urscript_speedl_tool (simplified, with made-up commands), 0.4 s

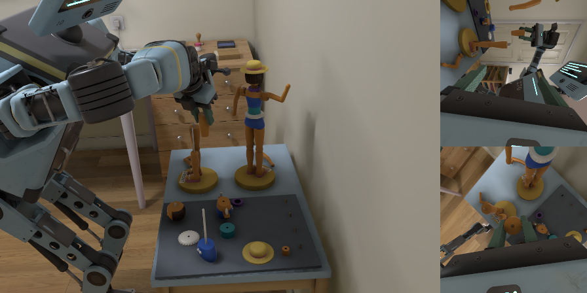R -68 478 1017, 20 92 33, 85 1 -52, 31. L -100 498 1342, -15 6 -99, -22 -97 -3, 110. Base. Camera 741, -2 49 87, 100 5 0

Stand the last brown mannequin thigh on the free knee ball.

right: speedl(in_tool([0.049, -0.131, 0.003, 0.14, 0.06, -0.36]), a=5)
right: rq_move(187)
left: speedl(in_tool([0.000, 0.000, 0.000, 0.00, 0.00, 0.00]), a=5)
left: rq_move(0)
set_base([0.000, 0.000, 0.000])
